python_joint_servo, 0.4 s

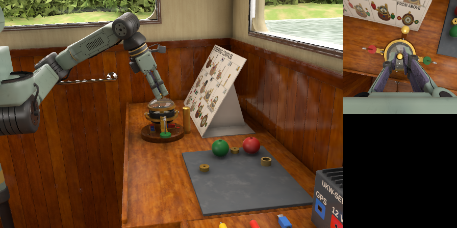R joints -82 97 60 120 85 96 -43, 663 148 980, 39 2 -92, 6 -100 0, 17. Torso joints 579. Base. Camera 437 -937 1266, 22 92 -32, 97 -25 -4
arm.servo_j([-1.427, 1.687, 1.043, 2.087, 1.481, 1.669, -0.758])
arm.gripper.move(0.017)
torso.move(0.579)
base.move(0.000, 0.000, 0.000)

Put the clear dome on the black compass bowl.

arm.servo_j([-1.423, 1.691, 1.052, 2.088, 1.485, 1.673, -0.761])
arm.gripper.move(0.008)
